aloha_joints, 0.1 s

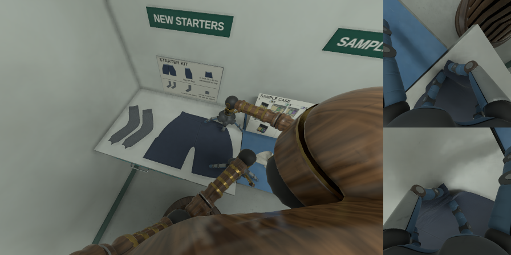R joints 78 58 -108 90 57 -75 -120, 574 -493 820, 0 0 -100, -78 63 0, 25, tips 0 -27 179, 146 0 158, 0 17 179, -146 0 158. L joints -88 24 17 75 -7 -97 32, 233 -372 820, 0 0 -100, -77 63 0, 15, tips 0 17 179, 146 0 157, -1 -18 179, -146 0 157. Torso joints 506. Base. Head -22 56. Camera 99 -31 1738, 52 -21 -83, -38 -93 0
[-1.533, 0.416, 0.304, 1.305, -0.123, -1.700, 0.552, 0.08, 0.000, 0.017, 0.179, 0.146, 0.000, 0.157, -0.001, -0.018, 0.179, -0.146, 0.000, 0.157, 1.369, 1.012, -1.883, 1.564, 0.987, -1.302, -2.092, 0.13, 0.000, -0.027, 0.179, 0.146, 0.000, 0.158, 0.000, 0.017, 0.179, -0.146, 0.000, 0.158, 0.506, 0.000, 0.000, 0.000, -0.385, 0.979]

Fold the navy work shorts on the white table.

[-1.528, 0.421, 0.304, 1.292, -0.125, -1.691, 0.549, 0.03, 0.000, 0.013, 0.179, 0.146, 0.000, 0.158, 0.000, -0.012, 0.178, -0.146, 0.000, 0.158, 1.370, 1.009, -1.886, 1.562, 0.988, -1.302, -2.092, 0.10, 0.000, -0.026, 0.179, 0.146, 0.000, 0.157, 0.000, 0.011, 0.179, -0.146, 0.000, 0.157, 0.505, 0.000, 0.000, 0.000, -0.385, 0.979]
